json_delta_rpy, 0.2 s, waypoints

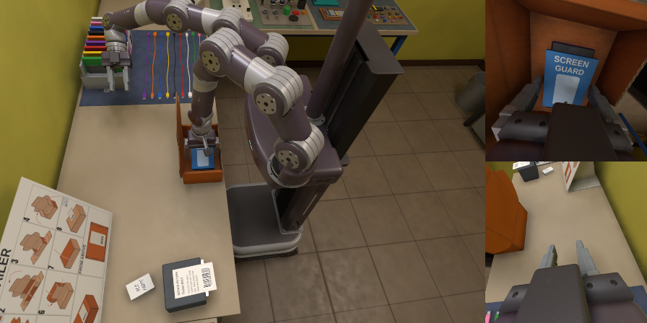R 582 -244 943, 1 79 -62, 100 0 1, 40. L 301 -35 792, -1 1 -100, -100 1 1, 93. Base. Camera 327 606 1709, -16 -54 -83, -99 14 10

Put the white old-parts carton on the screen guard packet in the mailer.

{"right": {"position": {"x": 0.0, "y": -0.3, "z": -0.1}, "rotation": {"roll": -0.1, "pitch": -0.1, "yaw": -0.5}}, "left": {"position": {"x": 0.0, "y": -0.6, "z": 11.2}, "rotation": {"roll": -0.1, "pitch": -0.1, "yaw": 0.0}}, "base": {"forward": -0.2, "left": 0.0, "turn_left": 0.0}}
